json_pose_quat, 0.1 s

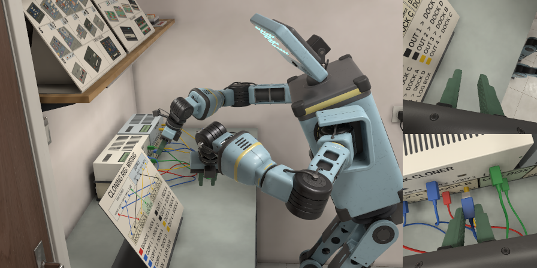R 694 -116 128, 50 -1 -87, -2 -100 0, 16. L 450 316 218, 15 -44 -89, -98 -20 -7, 26. Base. Camera 279 1609 900, 13 -92 -37, -99 -12 -5
{"right": {"position": [0.694, -0.116, 0.128], "rotation": [0.004, 0.966, -0.011, 0.257], "gripper": 0.016}, "left": {"position": [0.450, 0.316, 0.218], "rotation": [0.122, 0.747, -0.621, 0.204], "gripper": 0.026}, "base": [0.000, 0.000, 0.000]}

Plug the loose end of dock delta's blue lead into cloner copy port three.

{"right": {"position": [0.706, -0.117, 0.123], "rotation": [0.003, 0.966, -0.010, 0.258], "gripper": 0.012}, "left": {"position": [0.443, 0.357, 0.220], "rotation": [0.099, 0.824, -0.532, 0.167]}}
